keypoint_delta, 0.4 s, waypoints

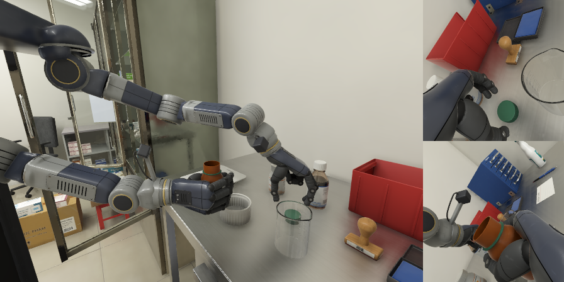R 35 208 441, 79 0 61, 61 0 -79, 0, tips 16 32 120, 22 51 124, 5 44 120, -11 45 119, -26 57 107. L 201 279 459, 1 100 1, -98 1 20, 58, tips 15 -10 124, 24 -83 125, 6 -83 126, -10 -40 66, -22 -39 59. Camera 344, -1 25 97, 100 3 0

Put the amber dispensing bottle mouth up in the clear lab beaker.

R499500500504499496498499503t501523493i497484493m499501500r500498498l502499499 L444419489504500499496500501t500500500i500500500m500500500r500500500l500500500
